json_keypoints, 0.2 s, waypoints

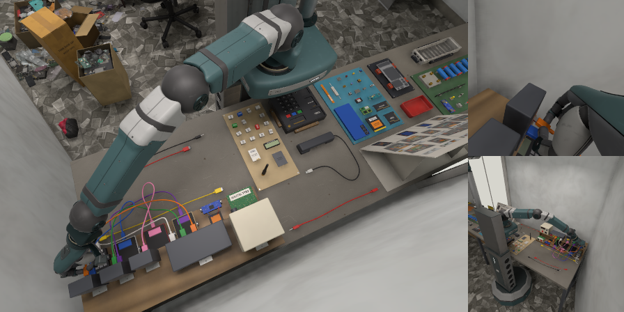R 406 -726 939, 34 -2 -94, 0 -100 2, 1, tips 19 35 106, 19 56 108, 7 46 62. Base. Camera 520 -355 1690, -33 18 -93, 40 92 3
{"arm": {"points": [365.6, -723.3, 1051.8, 406.1, -715.3, 938.6, 406.0, -736.2, 939.1], "thumb": [18.8, 35.1, 106.0], "index": [18.5, 56.3, 107.8], "middle": [6.6, 45.6, 62.3]}, "base": [0.0, 0.0, 0.000]}

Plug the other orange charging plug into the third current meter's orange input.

{"arm": {"points": [367.9, -723.4, 1051.6, 408.3, -715.8, 938.5, 408.3, -735.7, 938.8], "thumb": [20.0, 45.1, 101.2], "index": [20.6, 46.3, 101.7], "middle": [6.6, 45.6, 62.4]}}
